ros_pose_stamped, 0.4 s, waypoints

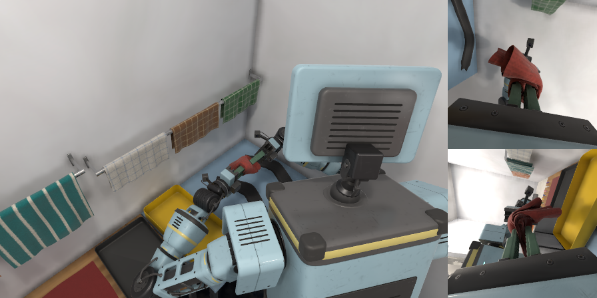R 435 113 304, -55 84 0, 34 22 -91, 14. L 414 145 305, 59 -81 -1, -6 -6 100, 7. Base. Camera -265 391 1099, 70 -17 -70, -21 -98 2
right_pose: {position: {x: 0.4351, y: 0.1130, z: 0.3042}, orientation: {x: -0.622, y: -0.340, z: 0.057, w: 0.703}}
right_gripper: {position: 0.0138}
left_pose: {position: {x: 0.4139, y: 0.1453, z: 0.3046}, orientation: {x: 0.684, y: 0.191, z: 0.243, w: 0.660}}
left_gripper: {position: 0.0067}
base: {forward: 0.0000, left: 0.0000, turn_left: 0.000}

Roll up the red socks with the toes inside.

right_pose: {position: {x: 0.4469, y: 0.1202, z: 0.2948}, orientation: {x: -0.621, y: -0.341, z: 0.058, w: 0.704}}
right_gripper: {position: 0.0107}
left_pose: {position: {x: 0.4160, y: 0.1655, z: 0.2947}, orientation: {x: 0.684, y: 0.192, z: 0.243, w: 0.660}}
left_gripper: {position: 0.0088}
